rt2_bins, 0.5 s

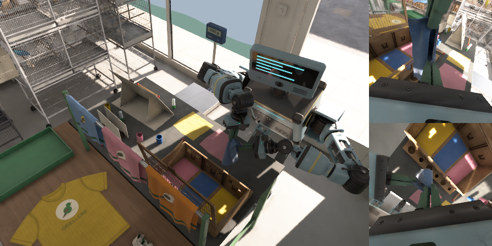R 498 -23 301, 15 0 -99, 84 -52 13, 5. L 459 14 221, 42 -83 -37, -89 -45 0, 2. Base. Camera 1252 377 1242, -51 -48 -72, -69 73 0

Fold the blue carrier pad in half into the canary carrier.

0 124 130 127 135 135 64 243 125 145 130 149 138 111 255 128 128 128
